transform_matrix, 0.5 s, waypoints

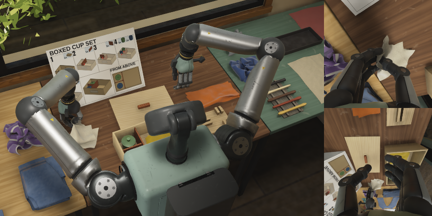R 502 -244 243, 0 15 -99, -100 -1 0, 31, tips 0 -25 145, 23 24 146, 0 24 146, -23 24 147. L 603 215 66, 1 1 -100, -49 -87 -1, 0, tips 0 10 145, 23 2 145, 0 -7 148, -23 2 145. Base. Camera -525 382 1554, 55 -30 -78, -42 -91 5
right matrix: 0.006 -1.000 0.002 0.502 -0.988 -0.006 0.153 -0.244 -0.152 -0.003 -0.988 0.243; gripper: 0.031; thumb: 0.000 -0.025 0.145; index: 0.023 0.024 0.146; middle: 0.000 0.024 0.146; ring: -0.023 0.024 0.147
left matrix: 0.873 -0.487 0.014 0.603 -0.487 -0.873 0.008 0.215 0.009 -0.014 -1.000 0.066; gripper: 0.000; thumb: 0.000 0.010 0.145; index: 0.023 0.002 0.145; middle: 0.000 -0.007 0.148; ring: -0.023 0.002 0.145
base: 0.000 0.000 0.000

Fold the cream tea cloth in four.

right matrix: 0.013 -1.000 -0.005 0.511 -0.959 -0.014 0.282 -0.195 -0.282 0.001 -0.959 0.227; gripper: 0.034; thumb: 0.000 -0.027 0.145; index: 0.023 0.026 0.146; middle: 0.000 0.025 0.146; ring: -0.023 0.025 0.147
left matrix: 0.873 -0.487 0.013 0.595 -0.487 -0.873 0.008 0.213 0.008 -0.013 -1.000 0.098; thumb: 0.000 0.002 0.142; middle: 0.000 0.001 0.145; ring: -0.023 0.003 0.145
